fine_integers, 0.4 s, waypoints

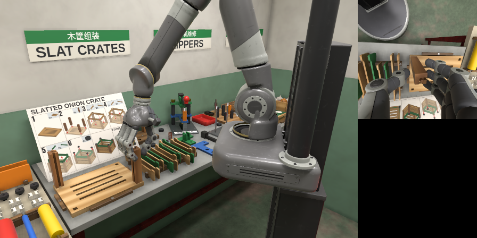R 454 70 144, 9 15 -99, 50 85 17, 38, tips 0 -31 176, 30 27 178, 0 31 179, -30 27 178. Base. Camera 54 801 570, 29 -89 -34, -95 -31 0
45371,6983,14428,8149,29715,2564,3799,0,-3054,17583,3034,2685,17763,0,3075,17876,-3034,2687,17763,0,0,0

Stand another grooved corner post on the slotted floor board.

47946,662,25337,8064,29550,2190,3721,0,-3156,17594,3034,2829,17783,0,2931,17778,-3034,2832,17783,-2,0,3
